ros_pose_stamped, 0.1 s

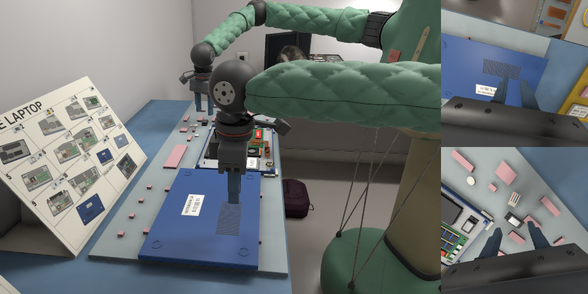R 786 -229 68, 0 0 -100, 61 -80 0, 54. L 811 420 124, 0 0 -100, 30 95 0, 26. Base. Camera 921 911 467, -15 -89 -44, -98 18 -1
right_pose: {position: {x: 0.7864, y: -0.2291, z: 0.0677}, orientation: {x: 0.948, y: 0.319, z: 0.001, w: 0.001}}
right_gripper: {position: 0.0543}
left_pose: {position: {x: 0.8106, y: 0.4200, z: 0.1241}, orientation: {x: -0.152, y: -0.988, z: 0.002, w: 0.002}}
left_gripper: {position: 0.0259}
base: {forward: 0.0000, left: 0.0000, turn_left: 0.000}

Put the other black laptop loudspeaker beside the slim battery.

right_pose: {position: {x: 0.7864, y: -0.2290, z: 0.0694}, orientation: {x: 0.876, y: 0.483, z: 0.000, w: 0.001}}
left_pose: {position: {x: 0.8105, y: 0.4201, z: 0.1242}, orientation: {x: -0.152, y: -0.988, z: 0.002, w: 0.002}}
